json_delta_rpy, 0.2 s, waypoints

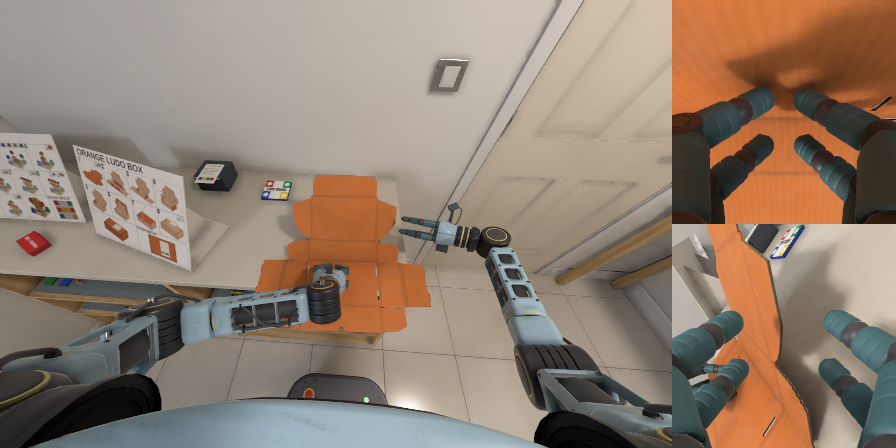R 560 -184 906, 37 90 -22, 57 -41 -72, 50, tips 19 -33 131, 19 33 131, -19 33 131, -19 -33 131. L 426 37 828, 66 -1 -75, 1 100 0, 11, tips 18 13 130, 19 -14 129, -19 -15 131, -19 15 131. Base. Head 4 52. Camera 126 4 1446, 62 4 -78, 7 -100 0

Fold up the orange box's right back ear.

{"right": {"position": {"x": 0.7, "y": 0.6, "z": -0.9}, "index": {"index_x": 0.0, "index_y": -0.1, "index_z": 0.1}, "middle": {"middle_x": 0.0, "middle_y": 0.1, "middle_z": -0.1}, "ring": {"ring_x": 0.0, "ring_y": -0.3, "ring_z": 0.0}}, "left": {"position": {"x": -0.6, "y": 1.4, "z": -7.2}, "rotation": {"roll": 0.3, "pitch": 0.2, "yaw": 0.0}, "grip": 0.12, "thumb": {"thumb_x": 1.0, "thumb_y": 2.6, "thumb_z": 1.0}, "index": {"index_x": 0.0, "index_y": -0.2, "index_z": 0.9}, "middle": {"middle_x": 0.0, "middle_y": 0.5, "middle_z": 0.1}, "ring": {"ring_x": 0.0, "ring_y": -0.6, "ring_z": -0.1}}, "base": {"forward": 0.1, "left": 0.0, "turn_left": 0.0}}
